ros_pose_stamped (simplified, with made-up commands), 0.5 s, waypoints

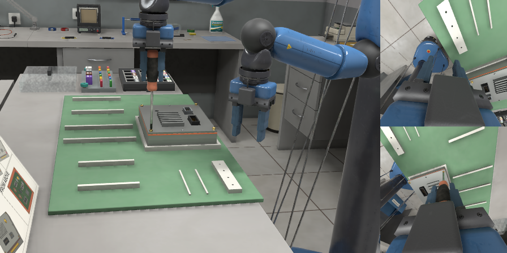R 607 116 1065, 0 0 -100, 99 -13 0, 30. L 401 271 967, 0 0 -100, 76 -65 0, 50. Base. Camera 761 1238 1342, -21 -92 -34, -98 20 5
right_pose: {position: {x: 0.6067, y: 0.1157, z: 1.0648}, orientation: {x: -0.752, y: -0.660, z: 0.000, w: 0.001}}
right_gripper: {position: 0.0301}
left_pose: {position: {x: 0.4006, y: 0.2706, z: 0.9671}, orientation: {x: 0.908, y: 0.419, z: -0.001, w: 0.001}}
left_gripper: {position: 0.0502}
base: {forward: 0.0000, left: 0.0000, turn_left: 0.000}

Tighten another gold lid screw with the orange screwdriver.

right_pose: {position: {x: 0.6069, y: 0.1162, z: 1.0587}, orientation: {x: -0.330, y: -0.944, z: 0.000, w: -0.001}}
right_gripper: {position: 0.0005}
left_pose: {position: {x: 0.4009, y: 0.2700, z: 0.9667}, orientation: {x: 0.908, y: 0.419, z: -0.001, w: 0.001}}
base: {forward: 0.0005, left: 0.0000, turn_left: 0.000}
